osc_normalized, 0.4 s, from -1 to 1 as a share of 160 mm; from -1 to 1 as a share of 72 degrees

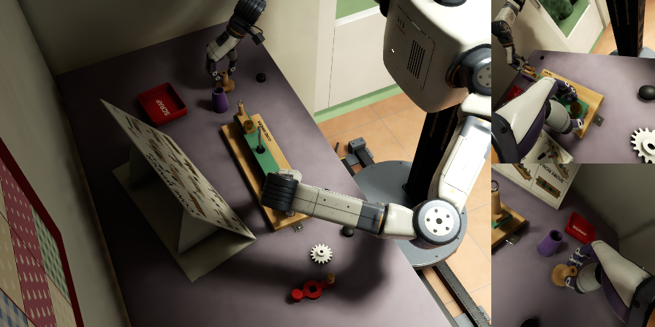R 508 -350 55, 0 0 -100, 100 0 0, 19, tips 14 29 124, 24 63 125, 6 63 126, -10 43 56, -22 41 51. L 527 158 69, 0 0 -100, 53 85 0, 44, tips 15 -18 124, 24 -77 125, 6 -77 125, -10 -41 66, -21 -39 59. Base. Camera 866 853 1252, -19 -57 -80, -92 39 -6

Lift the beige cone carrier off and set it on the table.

[0.000, 0.000, 0.000, 0.000, 0.000, 0.000, 0.23, 0.005, -0.051, 0.000, 0.001, 0.044, 0.001, 0.000, 0.055, 0.002, 0.001, -0.016, 0.042, -0.003, -0.014, 0.032, 0.000, 0.000, 0.000, 0.000, 0.000, 0.000, 0.33, 0.000, -0.052, -0.005, -0.001, 0.027, 0.000, 0.000, 0.039, -0.008, 0.000, 0.000, 0.000, 0.000, 0.000, 0.000, 0.000, 0.000, 0.000]
